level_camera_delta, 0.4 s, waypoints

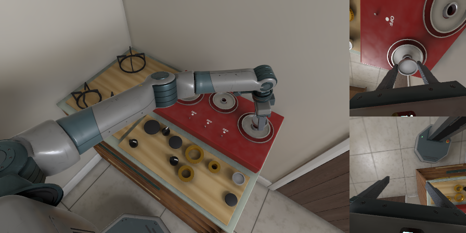R 267 531 -160, 0 100 0, -64 0 77, 128. L 373 699 450, 30 95 -3, 9 0 100, 67. Base. Camera 827, 0 83 56, 100 0 0

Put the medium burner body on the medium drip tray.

R500500500 L499509500499500500487 B500500500
